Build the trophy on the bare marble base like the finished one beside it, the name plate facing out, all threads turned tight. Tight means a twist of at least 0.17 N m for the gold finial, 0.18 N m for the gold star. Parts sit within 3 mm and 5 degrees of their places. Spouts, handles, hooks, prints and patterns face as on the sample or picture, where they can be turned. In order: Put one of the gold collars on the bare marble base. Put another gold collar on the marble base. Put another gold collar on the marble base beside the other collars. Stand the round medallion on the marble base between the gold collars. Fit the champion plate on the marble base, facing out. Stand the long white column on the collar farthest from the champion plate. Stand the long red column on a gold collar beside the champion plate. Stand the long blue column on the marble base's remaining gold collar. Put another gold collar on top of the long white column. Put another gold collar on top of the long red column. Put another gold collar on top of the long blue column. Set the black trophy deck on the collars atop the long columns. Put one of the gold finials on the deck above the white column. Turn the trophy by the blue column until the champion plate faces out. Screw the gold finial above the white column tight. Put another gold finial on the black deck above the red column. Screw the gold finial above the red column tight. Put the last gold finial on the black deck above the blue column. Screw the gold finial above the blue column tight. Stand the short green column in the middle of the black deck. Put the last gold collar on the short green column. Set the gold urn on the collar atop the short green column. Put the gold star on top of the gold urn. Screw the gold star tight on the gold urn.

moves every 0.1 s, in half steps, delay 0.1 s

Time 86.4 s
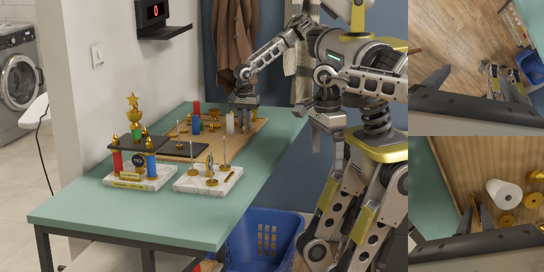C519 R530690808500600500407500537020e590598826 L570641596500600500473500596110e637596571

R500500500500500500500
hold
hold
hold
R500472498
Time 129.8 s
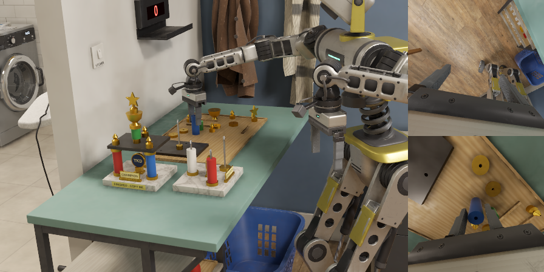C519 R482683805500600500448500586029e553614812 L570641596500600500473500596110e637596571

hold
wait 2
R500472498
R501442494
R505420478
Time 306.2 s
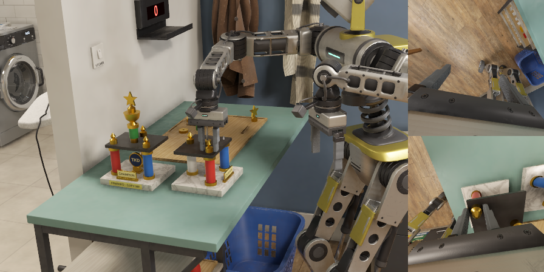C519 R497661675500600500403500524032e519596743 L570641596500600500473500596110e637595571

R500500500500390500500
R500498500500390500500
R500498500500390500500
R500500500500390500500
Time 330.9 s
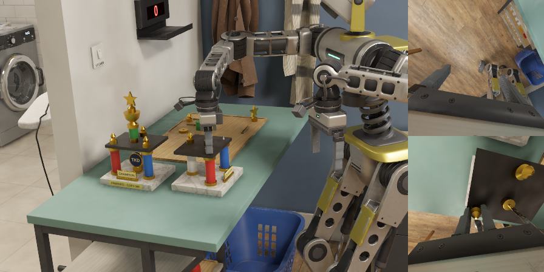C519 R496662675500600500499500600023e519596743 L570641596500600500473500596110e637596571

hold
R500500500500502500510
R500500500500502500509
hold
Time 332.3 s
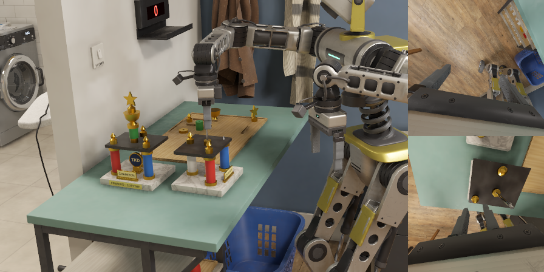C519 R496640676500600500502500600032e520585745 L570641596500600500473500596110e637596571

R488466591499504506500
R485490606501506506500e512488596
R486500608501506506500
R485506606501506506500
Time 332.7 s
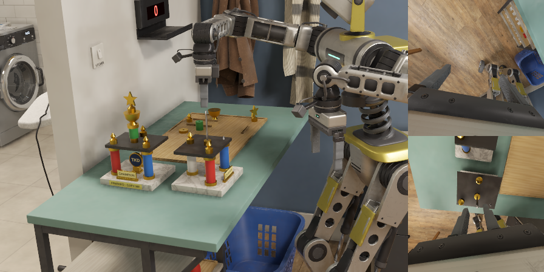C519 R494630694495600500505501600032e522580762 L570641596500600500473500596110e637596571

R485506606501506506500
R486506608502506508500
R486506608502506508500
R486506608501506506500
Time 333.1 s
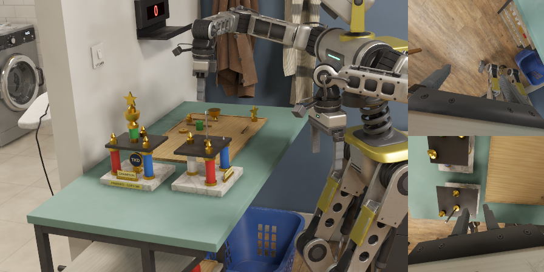C519 R491631718490600500510501600032e527582782 L570641596500600500473500596110e637596571

R485506606501506506500
R485506606501506506500
R486504608502504508500e551512562
R486504608502504508500
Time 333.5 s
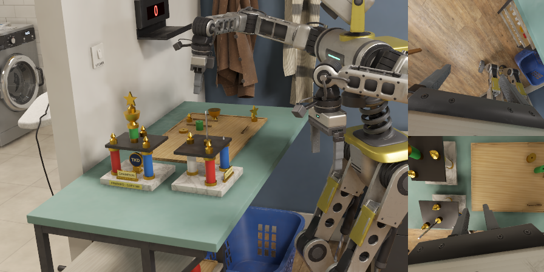C519 R488633741485599501514501599032e537586799 L570641596500600500473500596110e637596571

R485504606501506506500
R485508606501506506500
R486508608502506508504
R486510608504506507500
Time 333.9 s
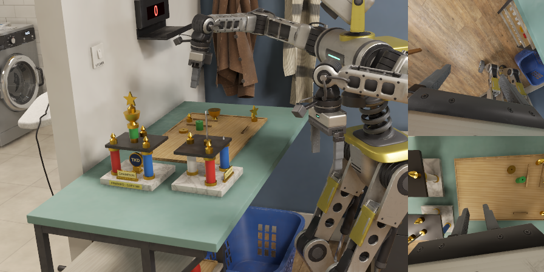C519 R485634764480598503518501598032e549590811 L570641596500600500473500596110e637596571

R485514606504506507500
R485518606501506506500
R487520606501506506500
R487524604502506508500
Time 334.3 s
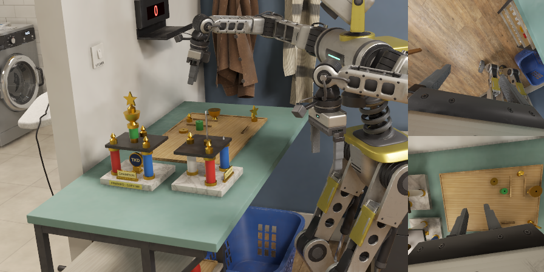C519 R481637788476597505522501598036e559594817 L570641596500600500473500596110e637596571

R487526604504506507500
R487528604504506507500
R486532602502506508500
R486536602501506506500
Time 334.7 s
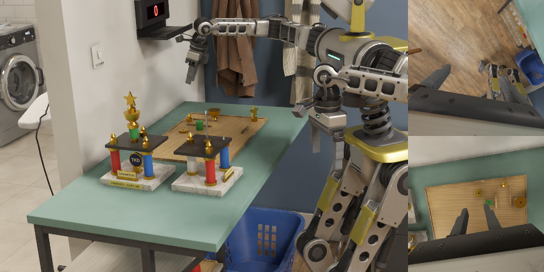C519 R479642811471595508526500597036e565597820 L570641596500600500473500596110e637596571

R486540598503506505500
R488550589503506505500
R490560580501504506500
R490570566501504506500
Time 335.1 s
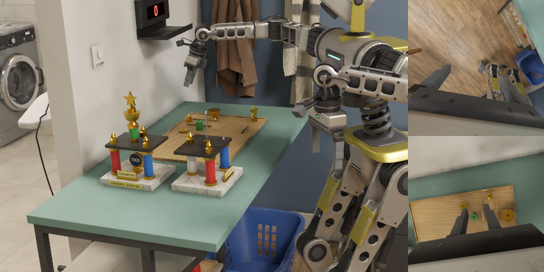C519 R476652832468594510530500595036e566598820 L570641596500600500473500596110e637596571

R493578549
R495582532
R498576519500500502500e475508489
R500560508e482506492
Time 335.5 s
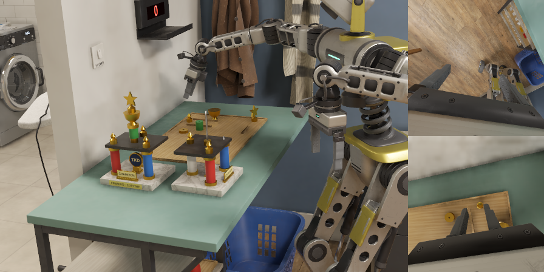C519 R474668843466593511532500595036e561600818 L570641596500600500473500596110e637596571

R498542502e486506491
R500530498e488506494
R500522498
hold
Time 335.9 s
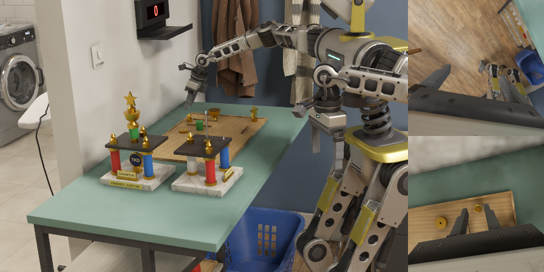C519 R474678844465593511532500595036e557601816 L570641596500600500473500596110e637596571

hold
hold
R500500500
R500504500
R500522500
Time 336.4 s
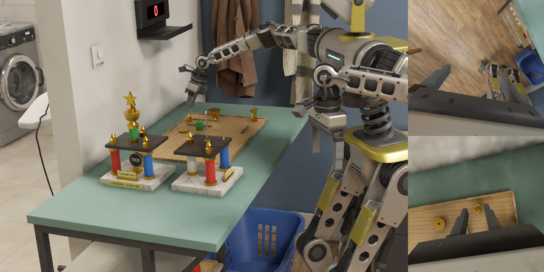C519 R474680845465593511532500595036e557601816 L570641596500600500473500596110e637596571

R500540500502502500500
R498546500
R500544500
R500534500
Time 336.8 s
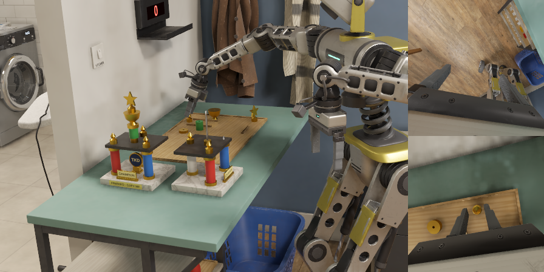C519 R474687845465593513533500594036e554604814 L570641596500600500473500596110e637596571

R500522500
R500510500
hold
hold
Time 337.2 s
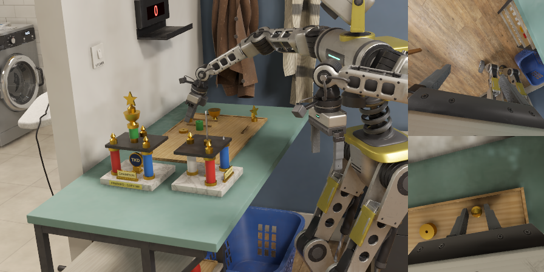C519 R474692845465593513533500594036e552607813 L570641596500600500473500596110e637596571

R502504500500500500464
hold
hold
hold
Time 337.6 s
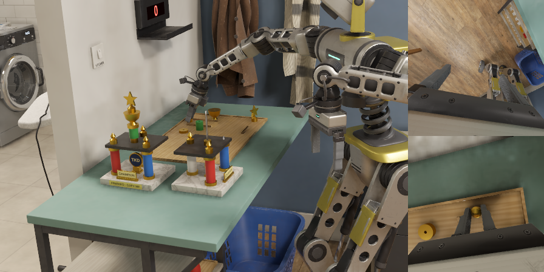C519 R474692845464593513533499594023e552607813 L570641596500600500473500596110e637596571

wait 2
R501476496
R502448489
R510436463
R517442430
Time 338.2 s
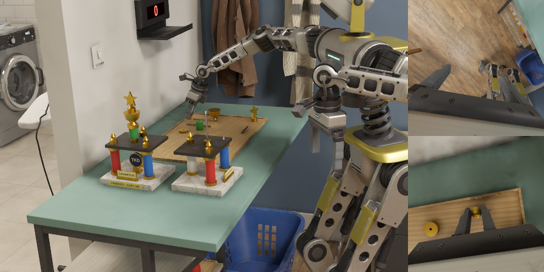C519 R474687844465593513533499594023e555604815 L570641596500600500473500596110e637596571

R520454409498498500500
R522466400
R525474396
R525476396
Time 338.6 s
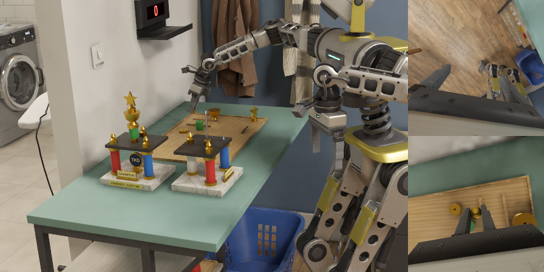C519 R478676826464593512532500595023e566600820 L570641596500600500473500596110e636596571

R523476396
R523476396
R523476394
R523476394
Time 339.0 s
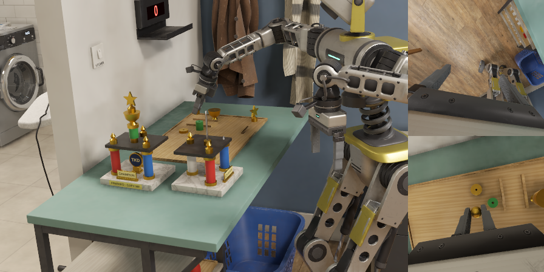C519 R484671803464593512532500595023e568599821 L570641596500600500473500596110e636596571

R523476396
R525474396
R525476396e456488479 Le498500500
R523476396e449482473
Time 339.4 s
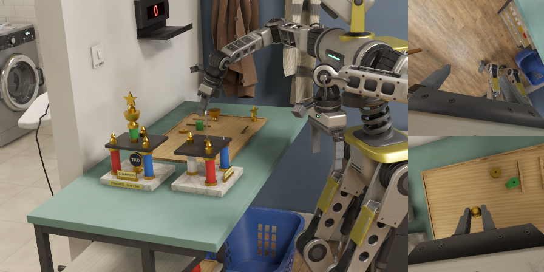C519 R489665781464593512532500595023e563599819 L570641596500600500473500596110e636596571

R522474399500498500500
R526476398
R525476396
R523474396
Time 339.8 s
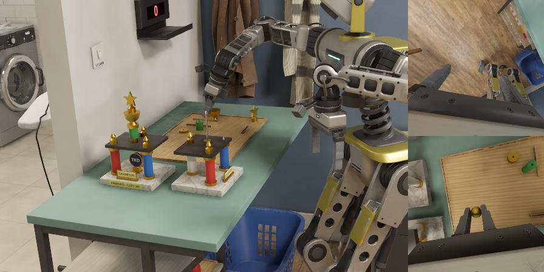C519 R494660758464593512531500595023e551595812 L570641596500600500473500596110e636596571

R523474396e431476434
R523476396e434472427
R523474396
R523474396
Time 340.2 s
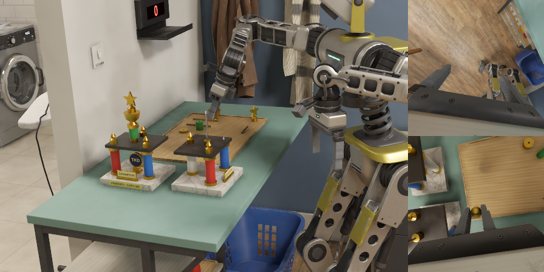C519 R499654735464592512531500595023e536591798 L570641596500600500473500596110e636596571

R523474396
R524478400
R521496411
R516516429e476498423
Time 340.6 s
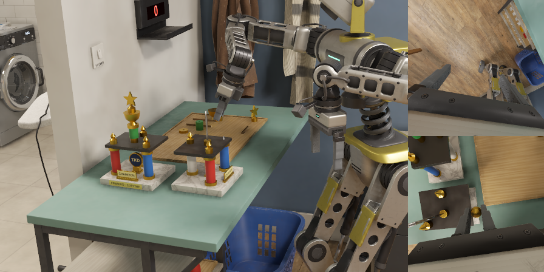C519 R505649713464593512531500595023e524587778 L570641596500600500473500596110e636597571

R511530457e486506456
R504534483
R500530498
R500522500500498500500
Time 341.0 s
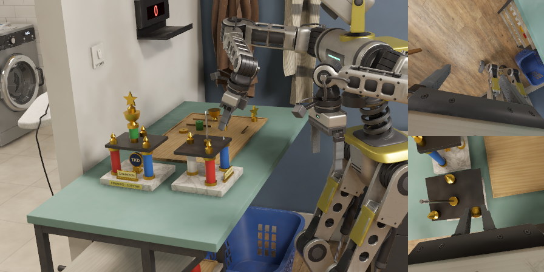C519 R507654703464593512531500595023e521589767 L570641596500600500473500596110e636596571

R500512500
hold
hold
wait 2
R500506502
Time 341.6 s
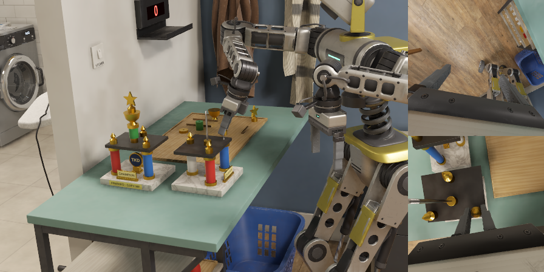C519 R507657703464593512531500595023e521590766 L570641596500600500473500596110e636596571

R498510502
R498512502
R500512502
R500512500
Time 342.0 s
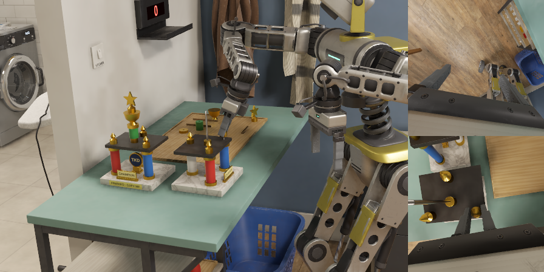C519 R507659703464593512531500595023e521591767 L570641596500600500473500596110e636596571

R500510500
hold
hold
R500504502500512500500
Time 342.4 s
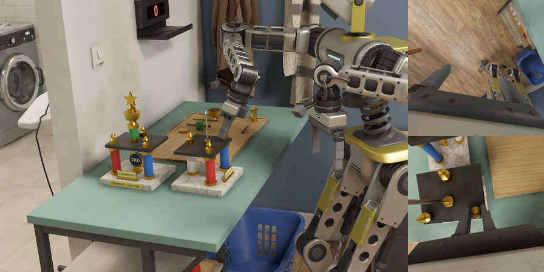C519 R507660703464593512530500595023e520592766 L570641596500600500473500596110e637596571

R500504502500524500500
R500504502500530498500
R500504502500530498500
R500504502500530500500
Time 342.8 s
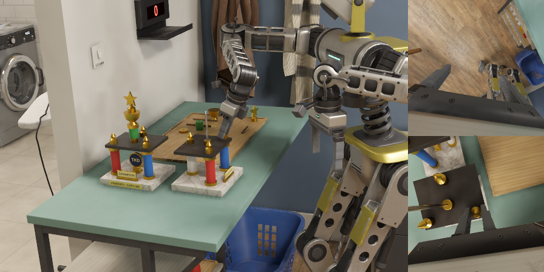C519 R507660703466593516544500590023e520593764 L570641596500600500473500596110e636596571

R500504502500530500500
R500504502500526500500
R500504502500522500500
R500504502500518500500
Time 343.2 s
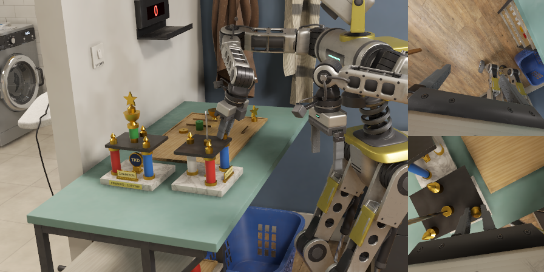C519 R507660703470593523561500579023e519594761 L570641596500600500473500596110e636596571

R500504500500512500510
R500504500500504500509
hold
R500500502500500500500
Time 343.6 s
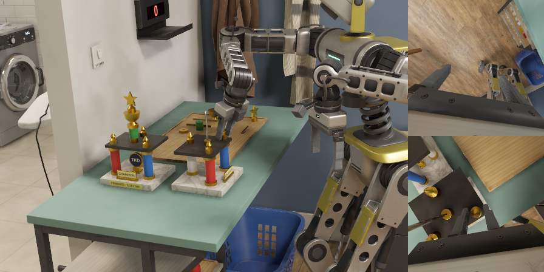C519 R507661703472593526568500573032e519595760 L570641596500600500473500596110e636596571

hold
R500500500495500495500
R500500498489500488500
R502500498484500483500
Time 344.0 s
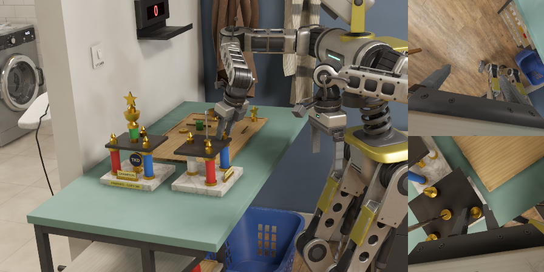C519 R507661703474593524568500573032e519595761 L570641596500600500473500596110e636596571

R502500498481500480500
R502500498481500478500
R502500498481500478500
R502502498483500481500
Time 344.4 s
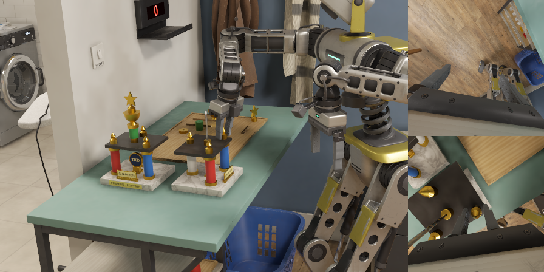C519 R508661703488599512568500573032e520597768 L570641596500600500473500596110e636596571

R502500500487500487500e505504521
R502500500490500490500
R500500500494502493500
R500500498497500497500
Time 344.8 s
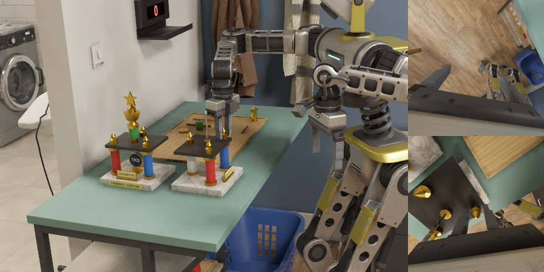C519 R508661703499600501568500573032e522598773 L570641596500600500473500596110e637596571

R500500500
hold
hold
R500500500
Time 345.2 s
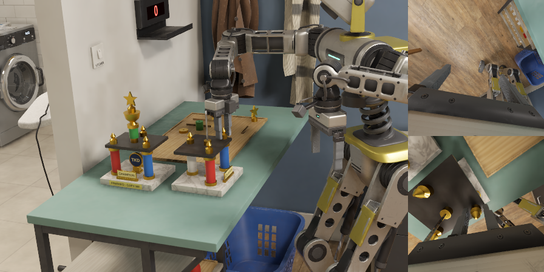C519 R508661703501600500568500573032e522599773 L570641596500600500473500596110e637596571

Re499480496 Le498500500
Re499464496
Re500454490
Re502454491
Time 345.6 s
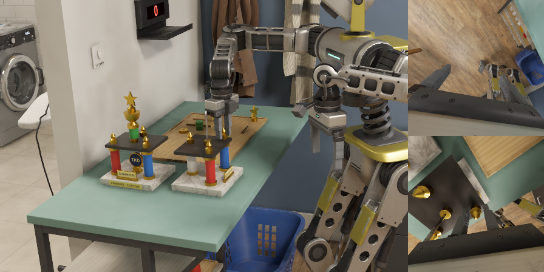C519 R508661703501600500568500573032e522595773 L570640596500600500473500596110e637596571

R500500500500484500500e502466491
R500498500500442500500
R500500500500408500500
R500502500500396500500
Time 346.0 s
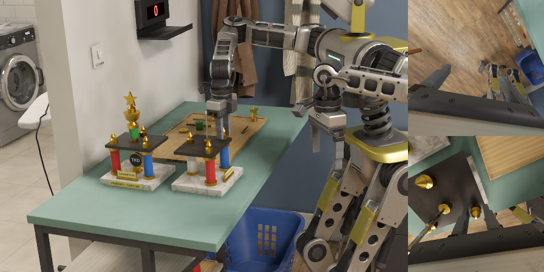C519 R508661703500600500544500590032e522588771 L570640596500600500473500596110e636596571

R500500500500392500500
R500500500500392500500e500498502
R500500500500392500500
R500500500500392500500
